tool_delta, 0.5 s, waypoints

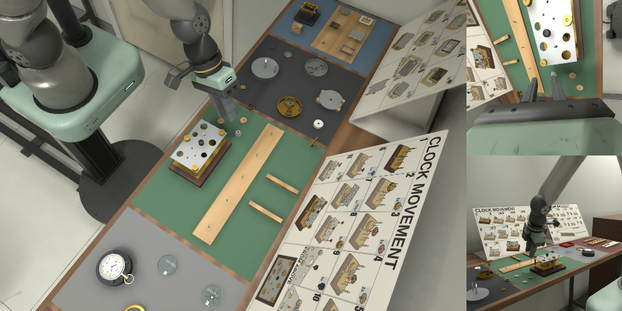R -7 635 436, 31 90 -31, -66 44 61, 27. Base. Camera 1586, 1 89 46, 100 -1 0

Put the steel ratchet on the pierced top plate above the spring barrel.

R479504509502525390500 B500500500
